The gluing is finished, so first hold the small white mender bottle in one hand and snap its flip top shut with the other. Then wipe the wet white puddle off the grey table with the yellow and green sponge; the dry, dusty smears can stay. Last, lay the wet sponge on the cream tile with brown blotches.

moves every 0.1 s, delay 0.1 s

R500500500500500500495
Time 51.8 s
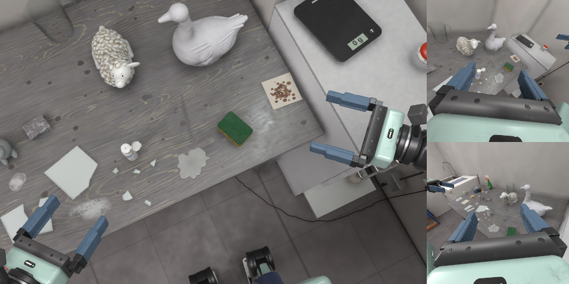C575 R550667305409522534536502593094e597603231 L443673265539539584592484465094e461601177

R496504499500500499500 L500505503499500501500
R489510498499501498483 L499514507499501502497
R477520496498502495500 L498528513497502504500
R465531494496503492488 L497543520496502505494
R454540492495503490500 L496555526495503507500
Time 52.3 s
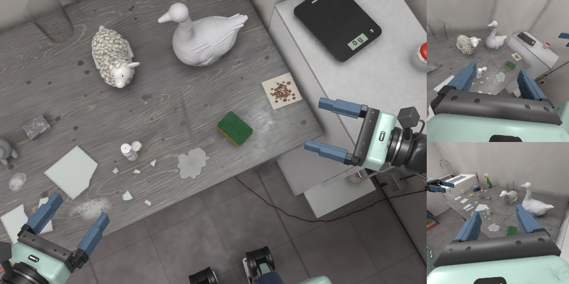C575 R545672305410526536537502593065e597603231 L442679268538542582592486464088e457603181

R448546491495503489487 L496563530494503508500
R445549491494504488500 L495567531493504509500
R445550490494504488487 L495568532493504509495
R444551489494504487500 L495569532493504509500
R445551488494504487487 L495569532493503509500
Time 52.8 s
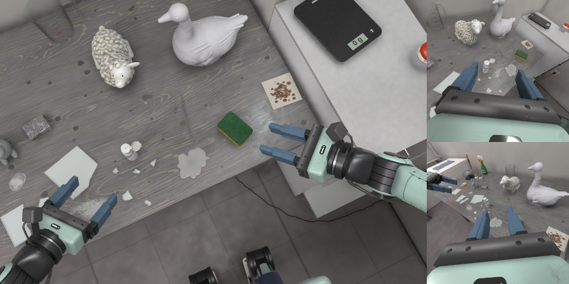C575 R524690301417541538542502591039e591605240 L440704280538553576591493460083e443613198

R445551488494504487500 L495570532493503509500
R445551488494504487488 L496569532493503509497
R445550488494504487500 L498567530494503507500
R445550488494504487493 L501563527495502506500
R447548489494504488500 L502554522
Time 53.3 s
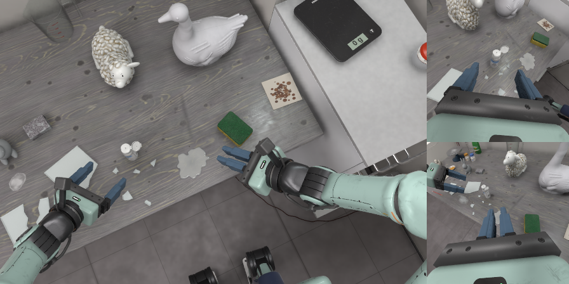C575 R503709297427557538547501588004e574609254 L439731292535563570590499456080e434630216

R451545490495504489495e429517517 L504541516
R459538492496503491500e434514507 L503526510
R470528494497503493500e444511498
R481518496e462506495
L500501500
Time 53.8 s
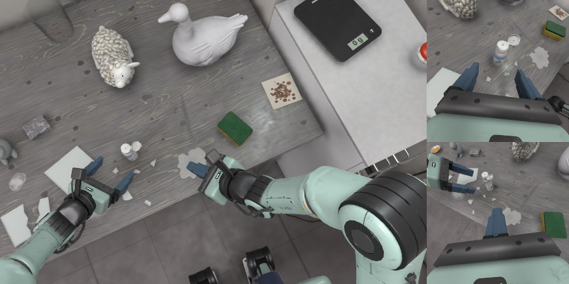C575 R488723293436568537550500586000e550615258 L440741296534564569590500456080e432638222

hold
hold
hold
L501501501500500500495
R500500500 L503505505
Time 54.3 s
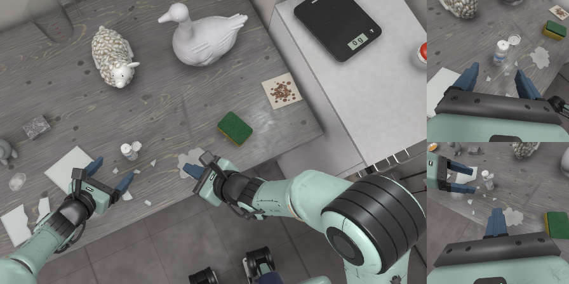C575 R487724293437568537551500586000e548615257 L440742296534564569590500456075e432638222

L506510511500500500489
L510517519
L513523526500500500491
L514526528
L514525527500500500495
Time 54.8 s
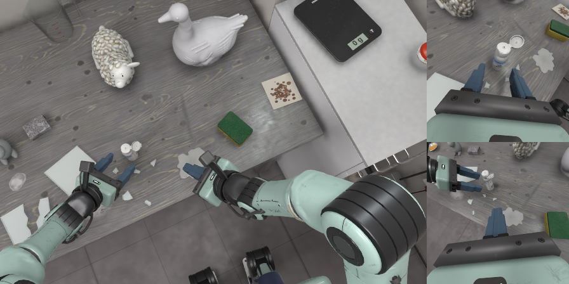C575 R487724293437568537551500586000e548615257 L443748303534564569590500456055e432645227

L511520522
L508515516
L505509510
hold
hold
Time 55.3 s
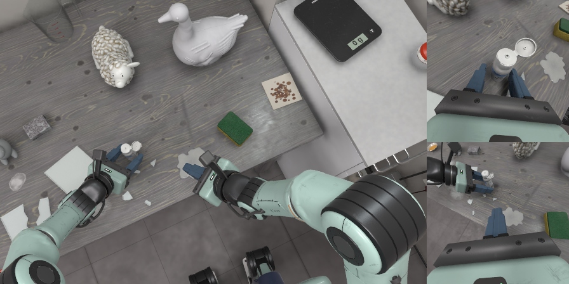C575 R487724293437568537551500586000e548615257 L446754309534564569590500456050e433651232

L500501500500500500475
hold
hold
hold
hold
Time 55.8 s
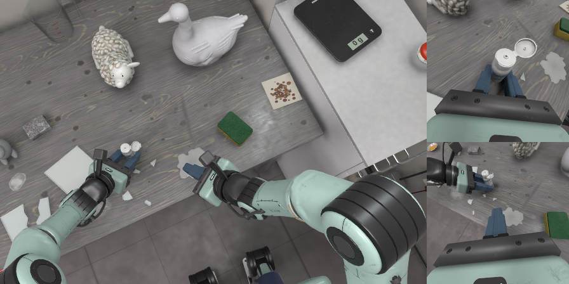C575 R487724293437568537551500586000e548615257 L446754309534564569590500456030e433651232

L500500500500500500494
hold
hold
R494504504e490503500 L499491500500500500492
R487509508e479508500 L499483500500501500500
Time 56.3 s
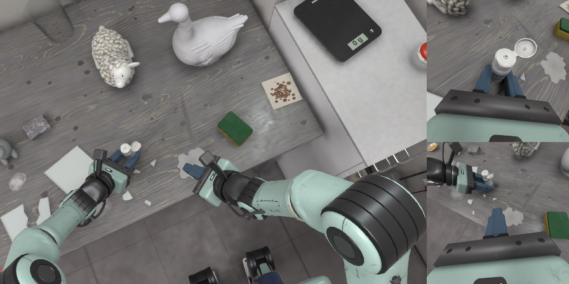C575 R486724293437568537551500586000e548615257 L446754309534564569590500456030e433651232

R476517514e464516501 L499480500500505500500
R468523519e455524501 L500484499500510500500
R464527522e453529502 L500491499500511500500
R464527522 L501496499500510500500
R470522518
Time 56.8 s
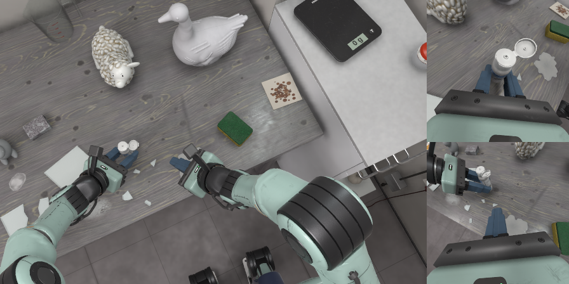C575 R475733300437568537551500586000e533624258 L446748309540564565585500447030e435648232

R478516513 L501500499500504500500
R487509508
hold
hold
hold
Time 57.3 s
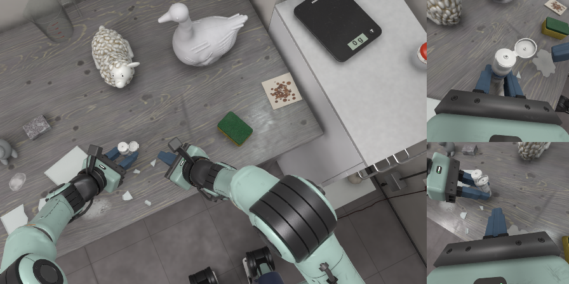C575 R469737303437568537551500586000e528629259 L446748309543564563583500444030e435648232

hold
R492501503e492503496
R482501506e485506493
R470502509
R464500511500500499500e480512493
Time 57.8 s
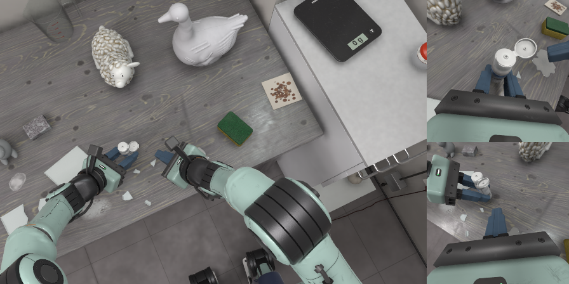C575 R465737305437568537551500586000e525630258 L446748309543564564583500444030e435648232

R468492511e486506492
R475482508e495497491
R484474505
R487471504
R486473503
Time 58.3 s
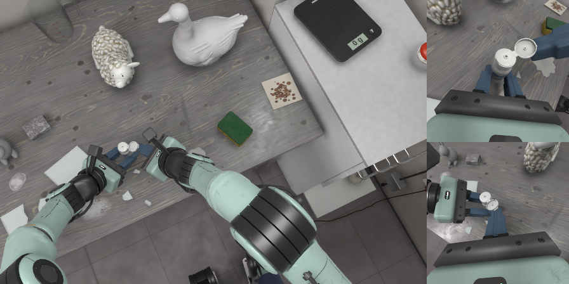C575 R456731308437569537551500586000e523630255 L446748309543564564583500445030e435648232

R482477503
R478484503e496499495
R475490503
R473495502
R474498502
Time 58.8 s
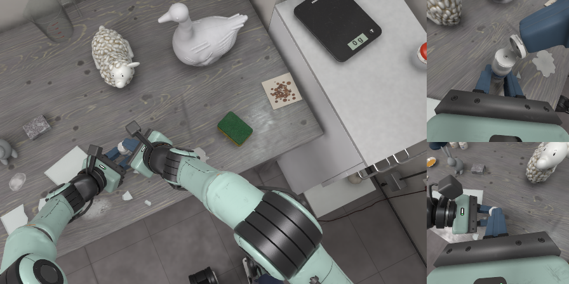C575 R447725309437568537551500586000e522629254 L446748309543564564583500444030e435648232

R477503501
R482507501
R489512501
R495515500
R499517499
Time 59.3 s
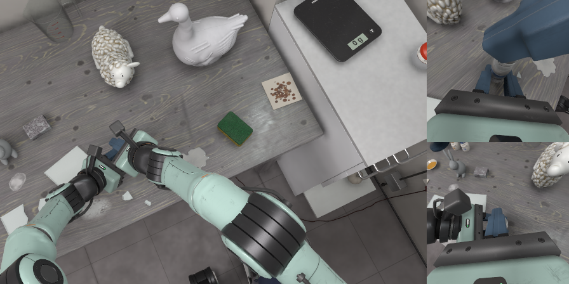C575 R441727309437568537551500586000e518633254 L446749309542565563583499445030e435648233

R500518498
R502516498
hold
hold
hold
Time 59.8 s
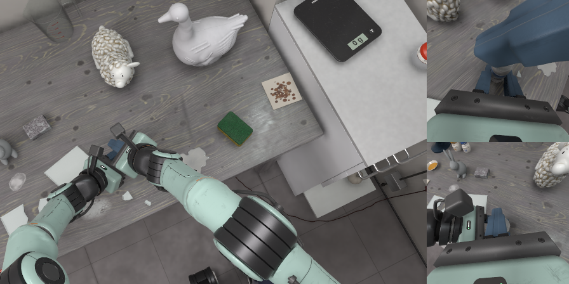C575 R440728309436567538551500586000e516635253 L447750309543565563583499445030e435649233

hold
R506503498
R510493498499500497516 L499494501
R522480500499501497500 L499500501
R537472504499502498535 L497510499
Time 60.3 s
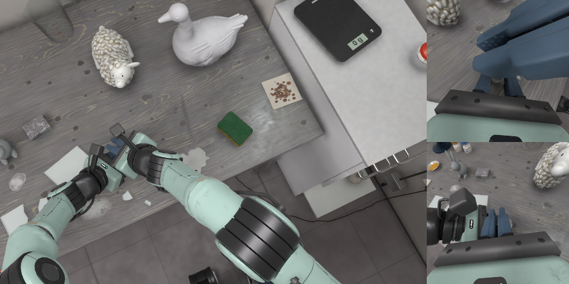C575 R442726308437568538551500586016e518632253 L447748310543564564583500444030e435648233

R551468507499503499500 L499518498
R563472510499504499523 L500520498499499500533
R569479511499505499500 L501515499
R566483510499505499508
R553487508 L500504499500500500500
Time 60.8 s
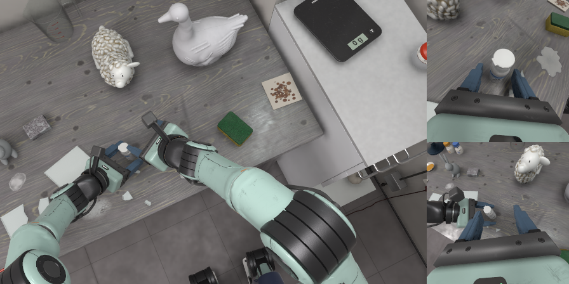C575 R464716312440569540555500583075e534619253 L447753310542564564583500445063e434653234

R538491506
R523495504500502500500
R512498502500501500500
hold
hold
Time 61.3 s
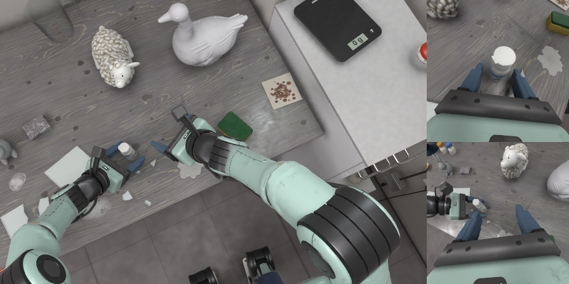C575 R474713314441569541557500582075e541615254 L447754309542564564583500445063e434653234

hold
hold
R506504501 L496492495
R515508502500501500505 L492482489
R529516505500502499500 L486467481
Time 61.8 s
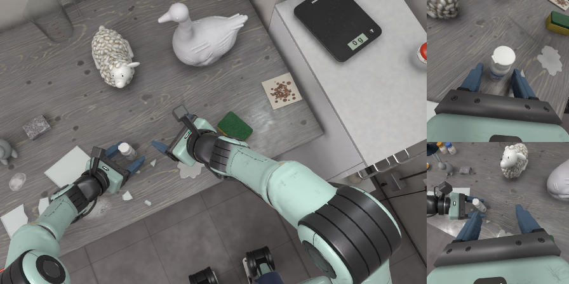C575 R477715314441569542557500582080e541616254 L445751308542564564583500445063e434651233

R540522506499503499503 L482455474500499500500
R549527509499504499500 L481443473499497500500
R555530509499504500504 L482435475499494501500
R558531509500504500500 L486429481498491501500
R560532509500504500504 L489426485498488501500
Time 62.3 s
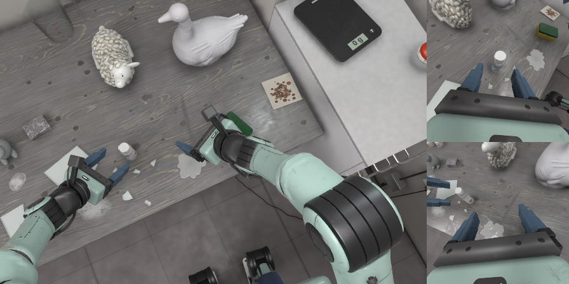C575 R493724317443570543561500579087e544618259 L439731299538565565586500449063e436632221

R560532510500504499500 L491424488497486501500
R559532510499504499500 L492424489497484501500
R555530509499504499500 L491424489498483501500
R549526507499504500503 L490424489498482501500
R538520505 L489428488499481500500
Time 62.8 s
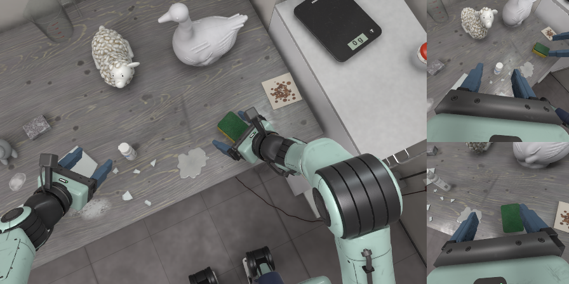C575 R515736321446571546565500576094e548625268 L436702294523568570595500468063e448612204

R527514504500502500500 L490433488500481500500
R516508503 L491447490500483499500
L493461493500487500500
L496478496
R500501500 L498489498
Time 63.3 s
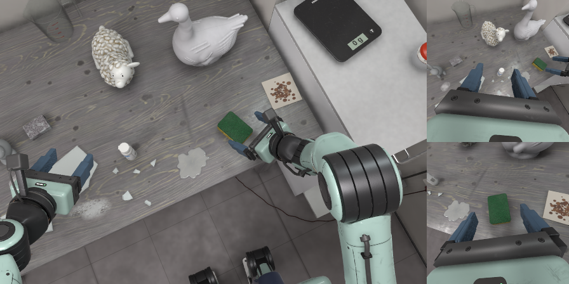C575 R523740323447571547566500575094e550627271 L432682291509568572599500488063e455605189

hold
hold
hold
hold
R495507504 L498497500500497499500
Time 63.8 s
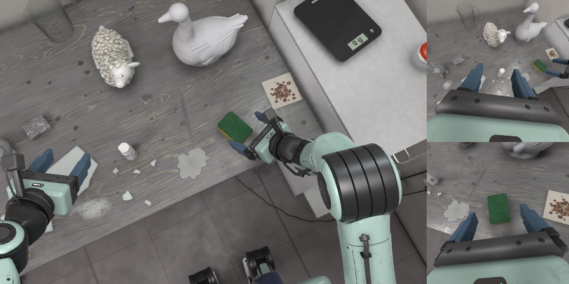C575 R523740322447571547566500575094e550628271 L432681290508568573599500489063e455604188

R490516509 L496494499500494499500
R483528515500501500500 L493489497500490500500
R480535519 L490485496500487500500
R481534518 L489483495500485500500
R485527514500501500460 L489483495500484500500
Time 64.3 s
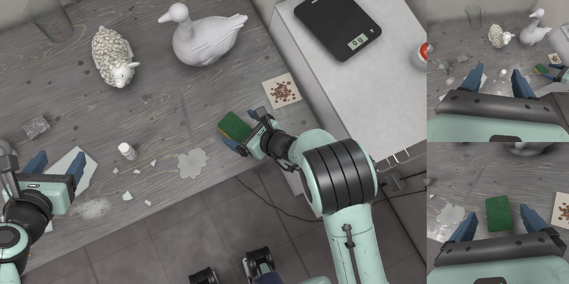C575 R517749328447571547567500575094e544637275 L430677289499569573600500501063e456603185

R491517508500500500460 L491486496501487500500
R495509504500500500467 L494489498501490500500
R499504501 L496494499
L498497500
hold
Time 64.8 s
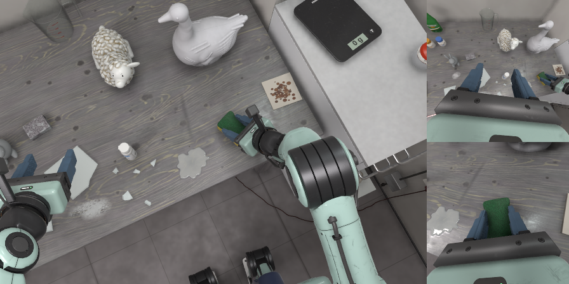C575 R514753330447571547567500574044e542641277 L427673288490568573599500514063e458603182

hold
hold
R499492499
R495483497
R483476489
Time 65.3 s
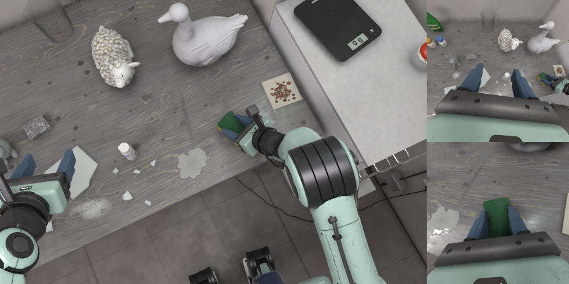C575 R514751329447571547567500574044e542640276 L427673288490568573599500514063e458603182

R469477479
R458485470
R454494467500499500500
R460500471
R471502478
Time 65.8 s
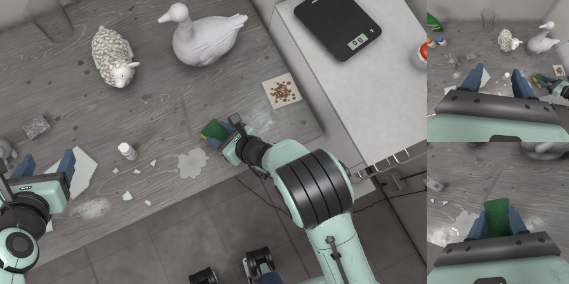C575 R499746319447571547566500575044e534634268 L427673288490568573599500514063e458603182

R483502487
hold
hold
hold
hold
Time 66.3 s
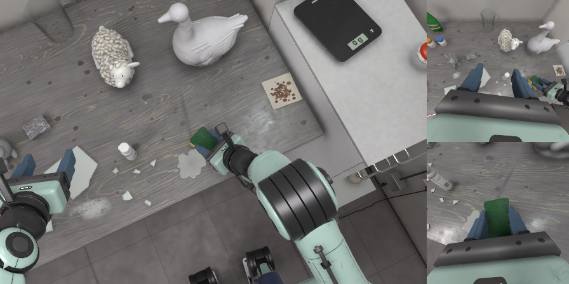C575 R496746316447571547566500575044e531634266 L427673288490568573599500514063e458603182

R500508500
R499516500
R497523497
R494523494500500500495
R489517487
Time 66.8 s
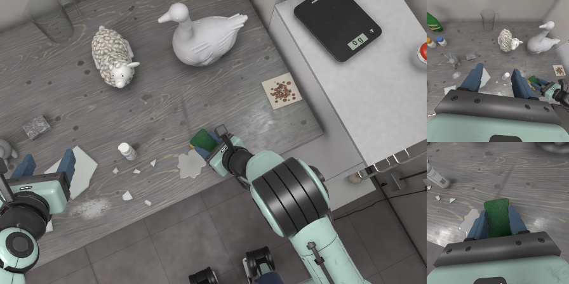C575 R495752316447571547566500575041e528639267 L427673288490568573599500514063e458603182

R484510482
R479507476
R476505473
R475504471e474502477
R475504471e464504466
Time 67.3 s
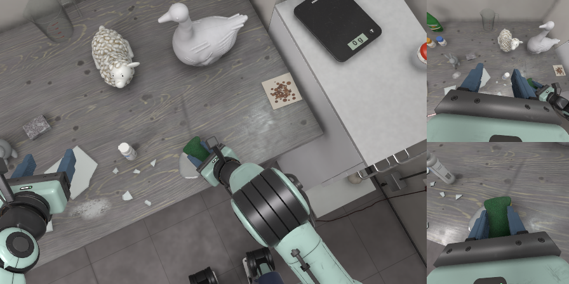C575 R489754309447570548567500574041e521640262 L427673288490568573599500514063e458602182

R476504471e454509454
R475504472e449513443
R475504472e450517437
R474503475e457519437
R474503486e471516455
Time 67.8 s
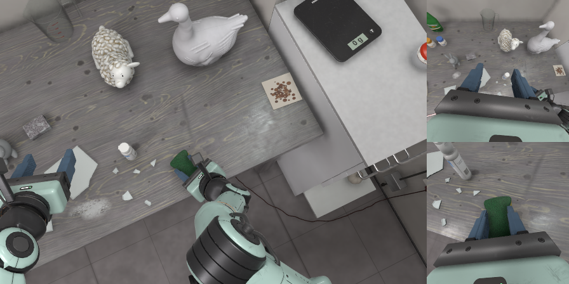C575 R480754299447570548567499574041e503644242 L427673288490568573599500514063e458602182

R476503499
R487503511
R499503519
R511503524
R518502527
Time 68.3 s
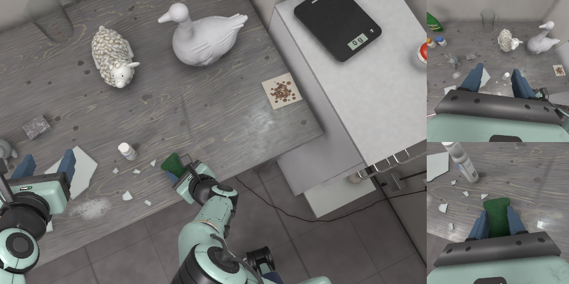C575 R476754301447570547566500575041e501647239 L427673288490568573599500514063e458602182

R523503528
R525503528
R525503527
R526502527
R526502527
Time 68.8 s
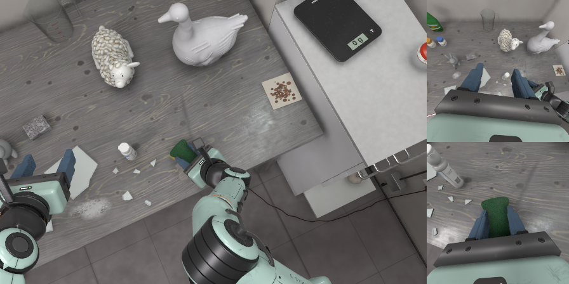C575 R485754312446570546566501575041e506647249 L427673288490568573599500514063e458602182

R526502527
R523503524e510506518
R520503520
R514503514
hold
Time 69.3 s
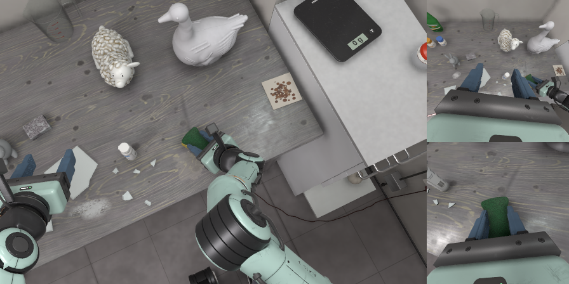C575 R491754319446570546566501575041e510648256 L427673288490568573599500514063e458602182

hold
hold
hold
hold
R506495503
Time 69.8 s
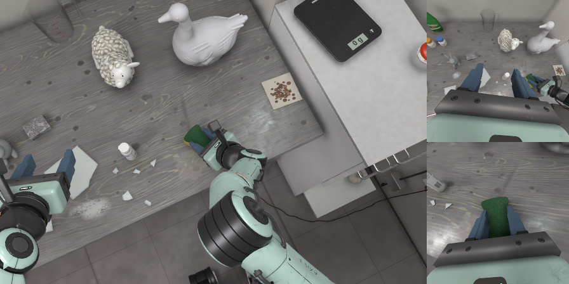C575 R492754320446570546566501575041e510649256 L427673288490568573599500514063e458602182

R509486506
R517474512500502499500
R525467518500504499500
R538472527500507499500
R549482534500511499500e523489517
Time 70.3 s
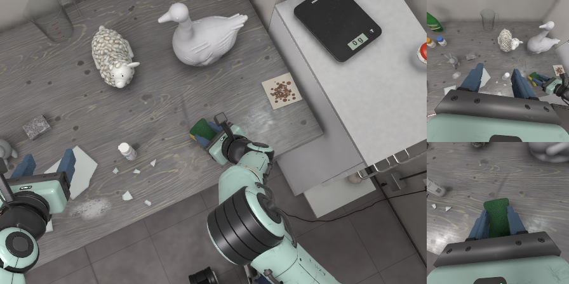C575 R498745325448571548568500573040e516641258 L427673288490568573599500514063e458602182

R556493539500513500500
R559498542500514500500
R560500542501515500500
R561501542501515500500e525510526
R561501542500515500500e525511525
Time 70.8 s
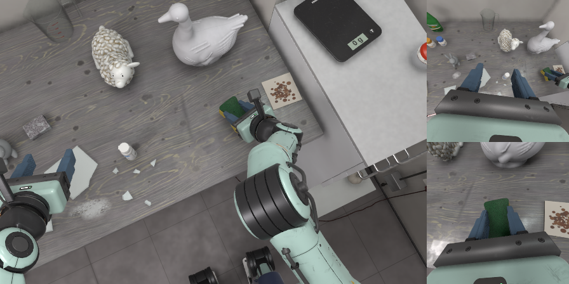C575 R523744342459571558582500558040e525642268 L427673288490568573599500514063e458602182

R560502542500515500500
R558502541500514500500
R556505538500514500500
R546510531500510500500
R535516524500507500500
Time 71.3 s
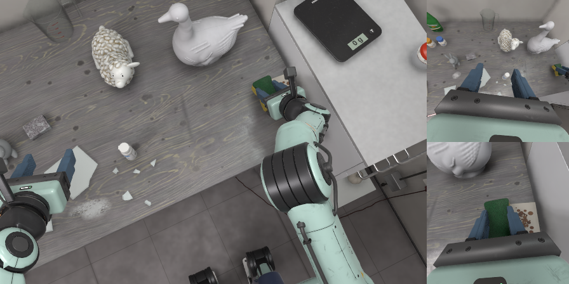C575 R542745356469571563590500543040e536647277 L427673288490568573599500514063e458602182

R523519516
R514518510e505521510
R508513505
hold
hold
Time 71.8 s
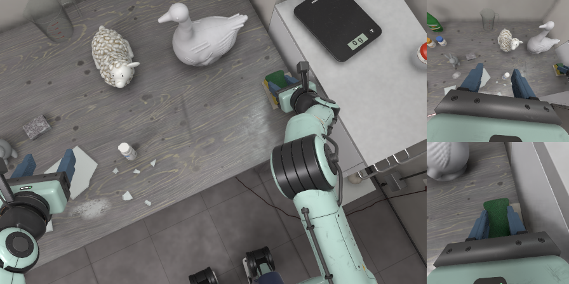C575 R548751361471571564591500541040e539653281 L427673288490568573599500514063e458602182

hold
hold
hold
hold
R500501500500500500539
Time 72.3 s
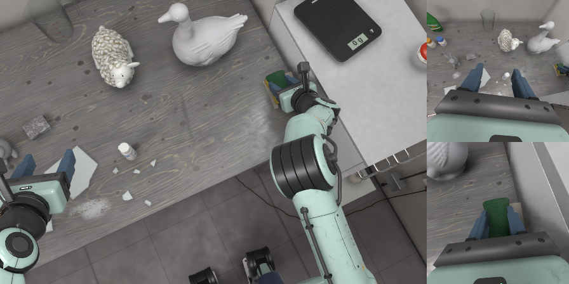C575 R548751361471571564591500541040e539654281 L427673288490568573599500514063e458602182

hold
hold
hold
hold
R501495498
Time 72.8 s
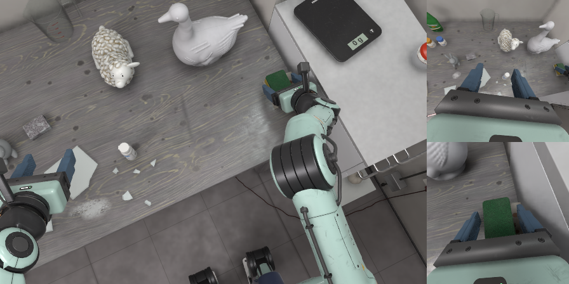C575 R548751361471571564591500541079e539654281 L427673288490568573599500514063e458602182

R502487495
R503475490500500500503
R503463484500500500508
R502454477e500454478
R500448471500500500505
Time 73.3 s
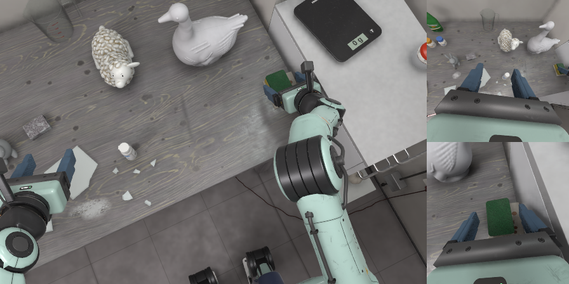C575 R549742357471571565591500541087e539644277 L427673288490568573599500514063e458602182

R498449469
R498453470
R498463475
R498474481
R498484488
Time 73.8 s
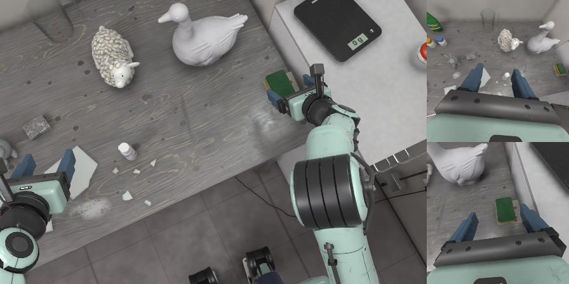C575 R549725346471570565591500541092e541626266 L427673288490568573599500514063e458602182

hold
hold
hold
hold
R500500500
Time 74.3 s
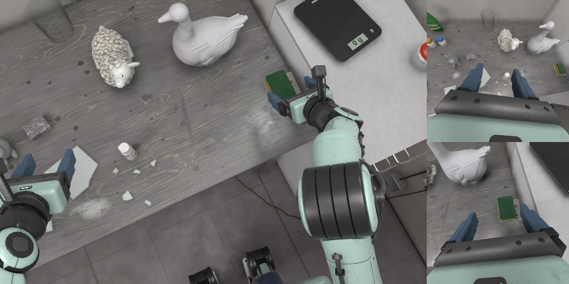C575 R549723345471571565591500541092e542624265 L427673288490568573599500514063e458602182

hold
hold
hold
hold
hold
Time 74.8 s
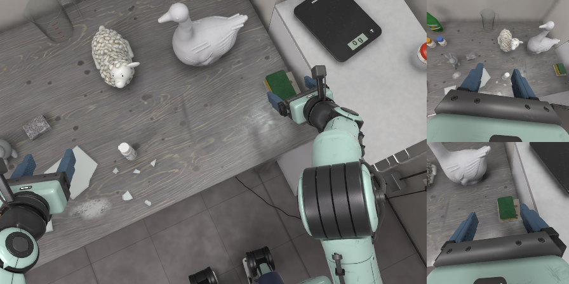C575 R549723345471571565591500541092e542624265 L427673288490568573599500514063e458602182

hold
hold
hold
hold
hold
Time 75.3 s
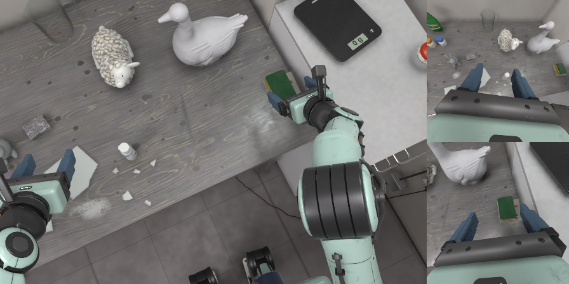C575 R549723345471571565591500541092e542624265 L427673288490568573599500514063e458602182

hold
hold
hold
hold
hold
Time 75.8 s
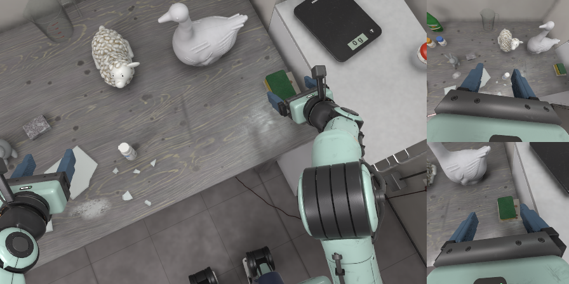C575 R549723345471571565591500541092e542624265 L427673288490568573599500514063e458602182

done
